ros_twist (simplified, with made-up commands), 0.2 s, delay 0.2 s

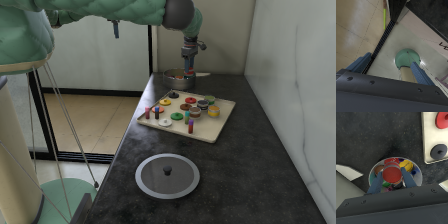R 817 138 99, 0 0 -100, -69 -72 0, 48. L 456 452 242, 0 0 -100, 0 -100 0, 110. Base. Camera 393 -1066 515, 22 85 -47, 97 -24 0

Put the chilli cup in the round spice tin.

right_twist: {linear: {x: 0.001, y: 0.000, z: -0.106}, angular: {x: 0.00, y: 0.00, z: 0.00}}
right_gripper: {position: 0.039}
left_twist: {linear: {x: 0.000, y: 0.000, z: 0.000}, angular: {x: 0.00, y: 0.00, z: 0.00}}
left_gripper: {position: 0.110}
cmd_vel: {linear: {x: 0.000, y: 0.000}, angular: {z: 0.00}}
